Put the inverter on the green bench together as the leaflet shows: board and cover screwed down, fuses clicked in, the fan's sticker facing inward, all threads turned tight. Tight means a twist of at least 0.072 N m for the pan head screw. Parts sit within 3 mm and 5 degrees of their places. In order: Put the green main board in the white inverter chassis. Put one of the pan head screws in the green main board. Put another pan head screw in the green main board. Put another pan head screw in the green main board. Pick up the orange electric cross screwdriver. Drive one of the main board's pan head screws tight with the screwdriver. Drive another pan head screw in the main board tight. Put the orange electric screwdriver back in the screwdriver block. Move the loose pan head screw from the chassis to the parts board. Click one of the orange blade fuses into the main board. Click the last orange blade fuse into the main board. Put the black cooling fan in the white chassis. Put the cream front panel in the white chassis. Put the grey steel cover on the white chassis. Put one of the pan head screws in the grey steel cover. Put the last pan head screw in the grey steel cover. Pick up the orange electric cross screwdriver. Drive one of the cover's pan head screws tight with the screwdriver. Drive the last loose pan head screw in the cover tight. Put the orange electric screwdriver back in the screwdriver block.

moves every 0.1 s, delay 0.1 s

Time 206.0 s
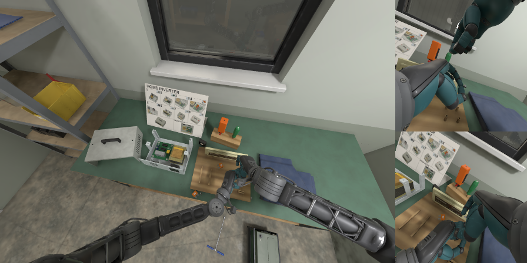C559 R548659291482598498513504599010t518529607i518565608m507543574r490540566e628597216 L559678288587541528513536408000t518462606i520448607m507455565r490458557e437650225 E511559

R506503497498517506500
R506503497498517506500
R507503497498518507500
R507502498497518507500
R507503497497517506500
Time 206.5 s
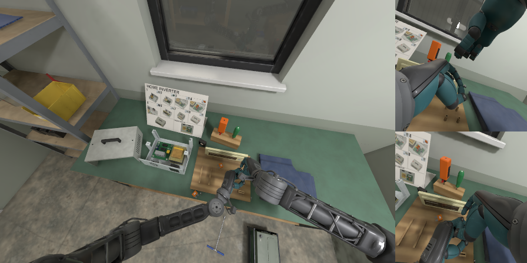C559 R551660290470595502543511590010t518529607i518565608m507543574r490540566e628599213 L559678288587541528513536408000t518462606i520448607m507455565r490458557e437650225 E511559

R507503497498517506500e500500498
R506503497498517506500
R506502498498517506500
R506503497498517507500
R507503497498517507500
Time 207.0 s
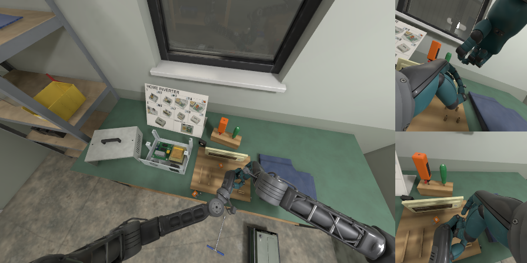C559 R554661289461592509567521571010t518529607i518565608m507543574r490540566e628600211 L559678288587541528513536408000t518462606i520448607m507455565r490458557e437650225 E511559

R507503497497517506500
R506502497497518506500
R505502497498518506500
R506503497498517506500
R506504497498517506500
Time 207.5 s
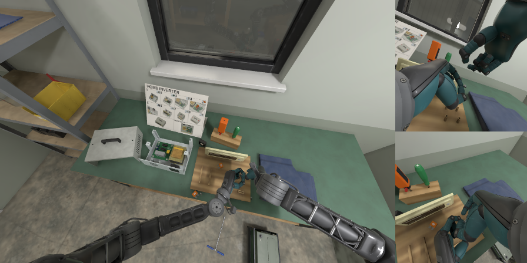C559 R557662287455587519583533545010t518529607i518565608m507543574r490540566e628602209 L559678288587541528513536408000t518462606i520448607m507455565r490458557e437650225 E511559

R505505497498516506500e500501499
R503512498499511505500
R503517499499505502500
R501513499
R500504500500500500500
